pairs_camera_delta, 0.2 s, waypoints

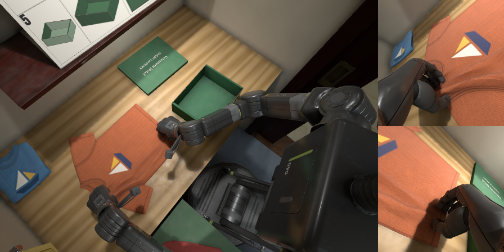R -93 41 880, -7 35 93, -79 -59 17, 27, tips 15 28 124, 21 69 125, 4 70 125, -12 69 122, -27 71 109. L -296 266 782, -7 35 93, 77 62 -18, 29, tips 15 -25 124, 21 -69 125, 4 -69 125, -13 -69 121, -27 -71 109. Base. Camera 857, 6 -35 -93

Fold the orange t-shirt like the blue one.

R: position x=+1 y=+2 z=+3 rotation rx=+0.0 ry=+0.3 rz=-0.2 grip=-11 thumb thumb_x=+1 thumb_y=+10 thumb_z=-2 index index_x=+0 index_y=-5 index_z=-1 middle middle_x=+0 middle_y=-3 middle_z=-1 ring ring_x=+0 ring_y=-4 ring_z=+0 little little_x=+0 little_y=-4 little_z=+0 | L: position x=+1 y=+3 z=+4 rotation rx=-0.3 ry=+0.4 rz=-0.2 grip=-20 thumb thumb_x=+2 thumb_y=-19 thumb_z=-4 index index_x=+0 index_y=+8 index_z=-1 middle middle_x=+0 middle_y=+4 middle_z=-1 ring ring_x=+0 ring_y=+4 ring_z=+0 little little_x=+0 little_y=+4 little_z=+0 | base forward=+0 left=+0 turn_left=+0.0
